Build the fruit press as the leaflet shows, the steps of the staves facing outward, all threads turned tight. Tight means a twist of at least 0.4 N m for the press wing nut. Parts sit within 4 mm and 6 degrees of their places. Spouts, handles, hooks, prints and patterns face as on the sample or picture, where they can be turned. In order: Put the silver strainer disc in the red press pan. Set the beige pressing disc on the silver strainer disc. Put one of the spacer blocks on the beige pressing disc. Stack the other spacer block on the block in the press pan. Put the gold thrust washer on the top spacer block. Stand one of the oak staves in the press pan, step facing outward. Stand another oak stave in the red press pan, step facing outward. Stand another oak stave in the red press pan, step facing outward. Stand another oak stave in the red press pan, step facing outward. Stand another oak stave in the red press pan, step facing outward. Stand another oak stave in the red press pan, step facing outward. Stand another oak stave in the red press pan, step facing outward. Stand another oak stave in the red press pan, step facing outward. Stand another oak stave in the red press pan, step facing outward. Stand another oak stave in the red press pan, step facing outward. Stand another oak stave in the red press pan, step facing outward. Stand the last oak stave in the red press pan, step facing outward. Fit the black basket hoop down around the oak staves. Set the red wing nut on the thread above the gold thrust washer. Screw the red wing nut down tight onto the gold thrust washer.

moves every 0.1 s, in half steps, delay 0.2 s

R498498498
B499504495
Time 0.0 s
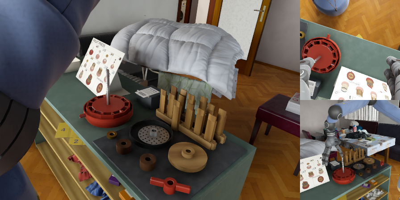C528 R410571494500600501418500557152t500408677i515590678m485590678e484463414

B495515481
B491530463
B489543448
B488550439
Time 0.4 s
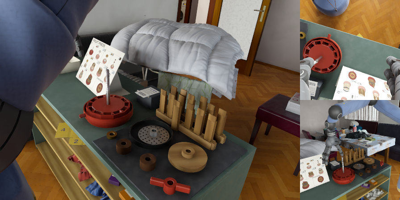C528 R414571494500600501420499560152t500408677i515590678m485590678e483463413

B487552436
B487549440
B489540451
B493526467
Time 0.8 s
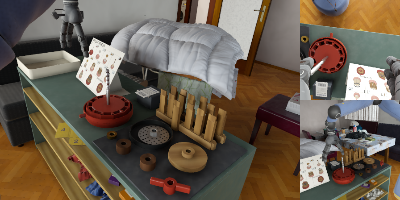C528 R422571496500600501432500573152t500408677i515590678m485590678e478463403

B497512485
hold
hold
hold
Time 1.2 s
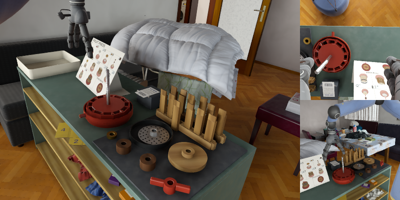C528 R427571496500600501438500578152t500408677i515590678m485590678e475463397

hold
hold
hold
hold
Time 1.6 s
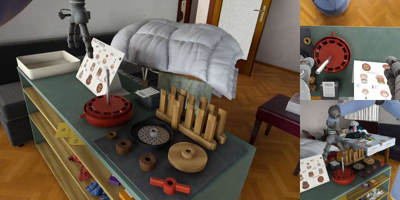C528 R427571495500600501438500578152t500408677i515590678m485590678e475463398

R509484493502500498500t500504500i500496500m500496500
R522474483504500498500t500512500i500488500m500488500
R547482468505500495500
R571504453507500495500t500510499i500490499m500490499
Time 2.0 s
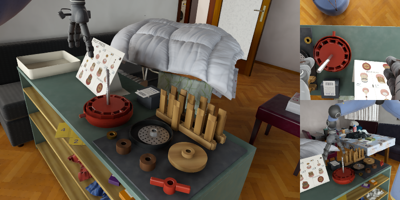C528 R429569495501600502437499578152t500411677i515588679m485588679e475462397

R588518445509500495500t500508499i500490499m500490499e575502435
R594524443509500493500t500507500i500489500m500489500e574502429
R592522443509500493500t500506500i500488500m500488500e568506432
R590524443507500493500t500506500i500487500m500487500e568510430
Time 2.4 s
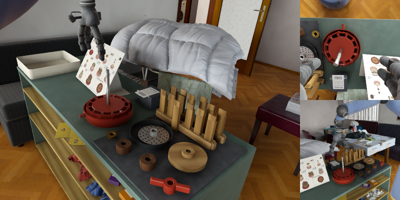C528 R445571485505600508437497578125t500425676i515572678m485572678e487460385

R590524445507500493500t500507500i500488500m500488500e564512428
R590524445509500493500t500508500i500488500m500488500e560512427
R592524445509500493500t500508500i500488500m500488500
R592522445509500493500t500509500i500488500m500488500
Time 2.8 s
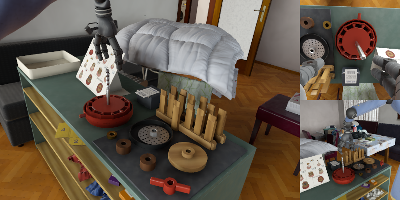C528 R465576474509599514437495578103t500432677i515558678m485558678e502461370

R590524445507500493500t500509500i500488500m500488500e553520423
R590524445507500493500t500510500i500488500m500488500e549518422
R588528445509502491500t500510500i500489500m500489500e549524420
R586534446509502491500t500511500i500495500m500495500e549532422
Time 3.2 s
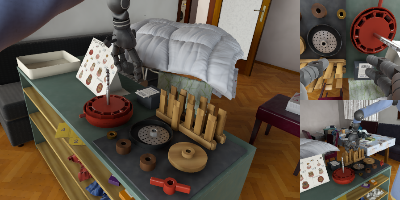C528 R486582462514597520437493577078t500443677i515544678m485544678e514465352

R581546450509500493500t500512500i500496500m500496500e546540428
R575558455509500493500t500512500
R558576463509500493500t500502500i500497500m500497500
R539592473509500493500t500511498i500489498m500489498e539566475
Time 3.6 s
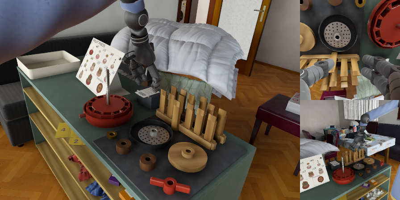C528 R505590451519594527437491577057t500456677i515536678m485536678e524470335

R520604486509500491500t500503500i500498500m500498500e532568498
R502606496509500491500t500513497i500492498m500492498e528572515
R494606499509500493500t500500501i500505501m500505501e526576519
R496596498509500493500e524572515
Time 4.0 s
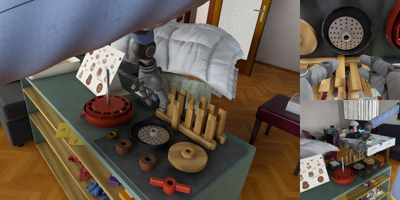C528 R513611446524591533436489576043t500465676i515530677m485530677e532483330

R496572498507500495500e518558512
R494548499506500497500
R494522501
hold
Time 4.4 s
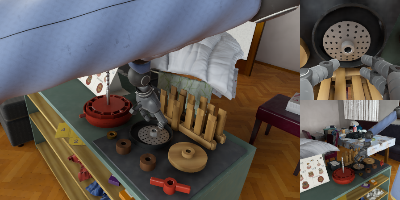C528 R513629446527588538436488576046t500465677i515534678m485534678e536496334

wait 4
R496496500
R496494500
hold
hold
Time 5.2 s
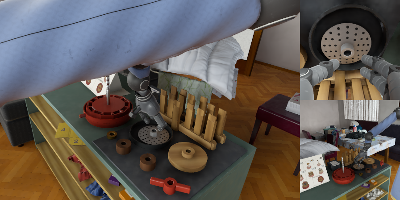C528 R513631446528588539436487575047t500465677i515534678m485534678e537499334

hold
R500516498500500498500
R504534496t500505500i500496500m500496500
R504542496i500495500m500495500
